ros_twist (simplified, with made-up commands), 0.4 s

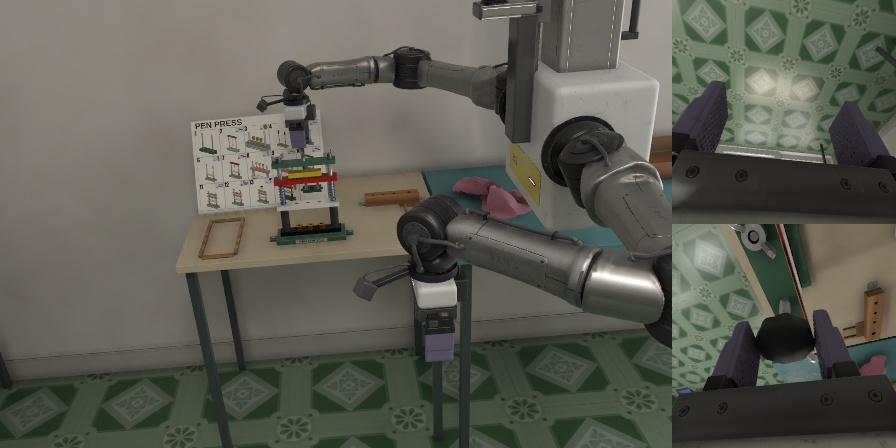R 559 -467 1058, 0 0 -100, -14 -99 0, 50. L 340 420 1049, 0 0 -100, 0 -100 0, 94. Base. Camera 457 1200 1628, 1 -89 -45, -100 2 -8

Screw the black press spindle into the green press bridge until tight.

right_twist: {linear: {x: 0.000, y: -0.002, z: 0.000}, angular: {x: 0.00, y: 0.00, z: 0.02}}
right_gripper: {position: 0.036}
left_twist: {linear: {x: 0.000, y: 0.000, z: 0.000}, angular: {x: 0.00, y: 0.00, z: 0.00}}
left_gripper: {position: 0.094}
cmd_vel: {linear: {x: 0.000, y: 0.000}, angular: {z: 0.000}}
